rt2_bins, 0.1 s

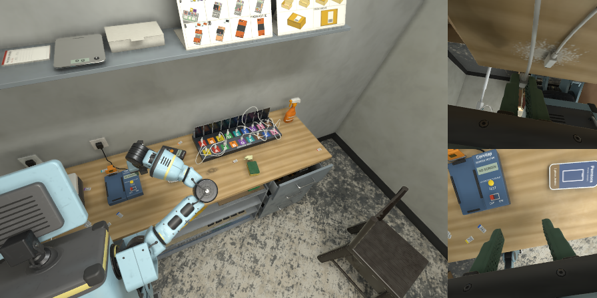R 431 -343 1104, 27 1 -96, 0 -100 -1, 55. L 375 232 857, -68 1 -73, -5 -100 3, 10. Base. Camera -232 -405 2036, 55 -29 -78, -40 -91 6

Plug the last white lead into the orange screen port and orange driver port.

0 128 128 128 128 128 128 127 130 128 149 116 122 119 255 128 128 128
